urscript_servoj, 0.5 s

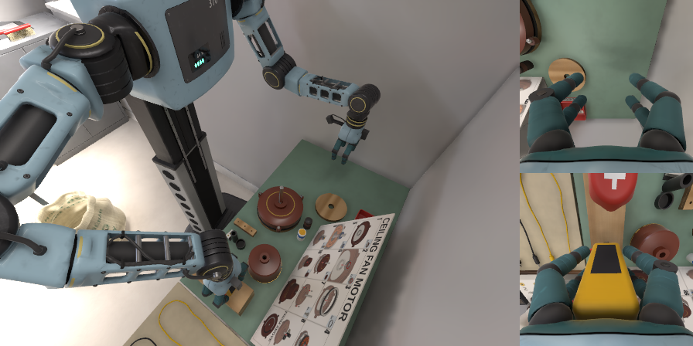R joints 77 78 -123 113 65 -50 -35, 327 -363 933, 1 0 -100, 18 98 0, 43, tips 19 -29 131, 19 30 131, -19 30 131, -19 -30 131. L joints 20 10 -19 84 15 -100 -83, 485 188 952, 0 0 -100, 18 98 0, 60, tips 18 38 131, 19 -39 131, -19 -38 131, -19 38 131. Torso joints 903. Base. Camera 475 -452 1583, -28 54 -79, 90 43 -2
servoj([1.3469, 1.3657, -2.1476, 1.9639, 1.1371, -0.8701, -0.6176]) # right
rq_move(156) # right
set_thumb([0.019, -0.029, 0.131]) # right
set_index([0.019, 0.030, 0.131]) # right
set_middle([-0.019, 0.030, 0.131]) # right
set_ring([-0.019, -0.030, 0.131]) # right
servoj([0.3562, 0.1660, -0.3257, 1.4624, 0.2616, -1.7475, -1.4467]) # left
rq_move(117) # left
set_thumb([0.018, 0.038, 0.131]) # left
set_index([0.019, -0.039, 0.131]) # left
set_middle([-0.019, -0.038, 0.131]) # left
set_ring([-0.019, 0.038, 0.131]) # left
set_torso([0.903])
set_base([0.000, 0.000, 0.0000])

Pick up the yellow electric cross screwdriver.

servoj([1.3799, 1.4222, -2.1255, 2.0239, 1.1488, -0.9287, -0.6380]) # right
rq_move(208) # right
set_thumb([0.019, 0.002, 0.119]) # right
set_index([0.019, -0.015, 0.109]) # right
set_middle([-0.019, -0.016, 0.108]) # right
set_ring([-0.019, 0.015, 0.109]) # right
servoj([0.3534, 0.1671, -0.3251, 1.4670, 0.2619, -1.7484, -1.4464]) # left
rq_move(118) # left
set_index([0.019, -0.038, 0.131]) # left
set_middle([-0.019, -0.037, 0.131]) # left
set_ring([-0.019, 0.037, 0.131]) # left
